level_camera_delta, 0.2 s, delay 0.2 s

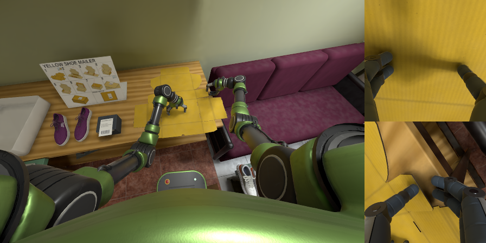R 211 753 646, -42 88 21, 81 47 -35, 19, tips 0 -19 145, 12 17 147, -12 18 147. L -39 757 465, -1 100 0, 99 1 12, 100, tips 0 60 145, 12 -57 147, -12 -57 147. Base. Camera 776, 0 89 46, 100 0 0

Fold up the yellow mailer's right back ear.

R481480498500498505501t500500500i500500500m500500500 L500516499500501500503t500503500i500500499m500499501 B500500500
